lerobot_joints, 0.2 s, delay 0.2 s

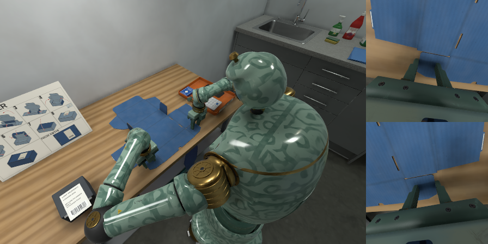R joints 82 34 -80 122 110 -111 122, 415 -89 815, 0 10 -100, -1 -100 -10, 41. L joints 73 61 -69 126 112 -109 96, 419 246 814, 0 -8 -100, -2 -100 8, 41. Torso joints 217. Base. Camera 31 428 1551, 46 -49 -74, -72 -69 1
{"right_j1.pos": 81.9, "right_j2.pos": 34.0, "right_j3.pos": -80.3, "right_j4.pos": 121.5, "right_j5.pos": 109.8, "right_j6.pos": -111.4, "right_j7.pos": 121.9, "right_grip.pos": 38, "left_j1.pos": 72.6, "left_j2.pos": 61.5, "left_j3.pos": -68.8, "left_j4.pos": 126.5, "left_j5.pos": 111.6, "left_j6.pos": -108.5, "left_j7.pos": 95.8, "left_grip.pos": 37, "t1.pos": 216.7, "forward.pos": 0.0, "left.pos": 0.0, "turn_left.pos": 0.0}

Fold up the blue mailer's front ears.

{"right_j1.pos": 82.6, "right_j2.pos": 33.9, "right_j3.pos": -79.1, "right_j4.pos": 122.2, "right_j5.pos": 110.6, "right_j6.pos": -110.4, "right_j7.pos": 121.6, "right_grip.pos": 36, "left_j1.pos": 73.4, "left_j2.pos": 61.6, "left_j3.pos": -67.6, "left_j4.pos": 127.0, "left_j5.pos": 113.4, "left_j6.pos": -107.2, "left_j7.pos": 95.4, "left_grip.pos": 36, "t1.pos": 216.7, "forward.pos": 0.2, "left.pos": -0.1, "turn_left.pos": 0.0}
